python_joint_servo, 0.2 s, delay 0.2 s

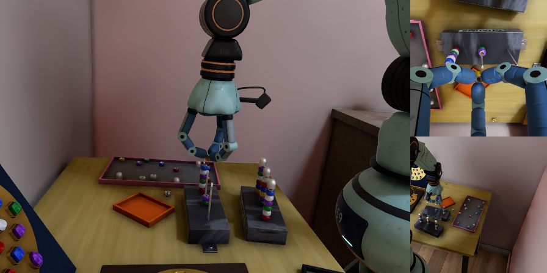R joints -11 12 124 -4 37 -58, 366 69 948, 0 -1 -100, 32 95 -1, 10, tips 0 -13 132, 11 6 133, -11 6 133. Torso joints 271. Base. Camera 343 601 1150, 6 -95 -29, -99 -9 9
arm.servo_j([-0.188, 0.212, 2.157, -0.063, 0.637, -1.009])
arm.gripper.move(0.010)
arm.move_thumb(0.000, -0.013, 0.132)
arm.move_index(0.011, 0.006, 0.133)
arm.move_middle(-0.011, 0.006, 0.133)
torso.move(0.271)
base.move(0.000, 0.000, 0.000)

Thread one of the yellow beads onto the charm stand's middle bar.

arm.servo_j([-0.197, 0.219, 2.162, -0.055, 0.626, -1.007])
arm.gripper.move(0.006)
arm.move_thumb(0.000, -0.012, 0.132)
arm.move_index(0.010, 0.005, 0.132)
arm.move_middle(-0.010, 0.006, 0.131)
